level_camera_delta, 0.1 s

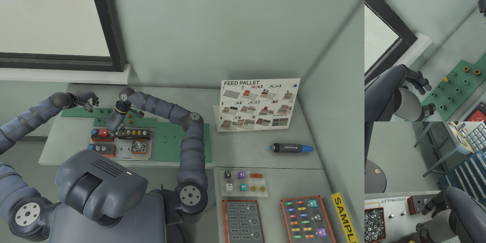R -269 942 534, -2 100 4, -67 1 -74, 9, tips 15 30 124, 15 64 125, 6 44 74, -10 40 66, -21 39 59. L -398 875 642, 2 100 7, -27 8 -96, 24, tips 16 -27 125, 24 -66 125, 6 -66 126, -10 -40 66, -21 -39 60. Camera 1062, 4 84 55, 100 -5 0

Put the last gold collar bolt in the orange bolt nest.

R548495522500500499501t500501500i500499500m499500499r500500500l500500499 L520533535501500500501t500501500i500500500l499500499
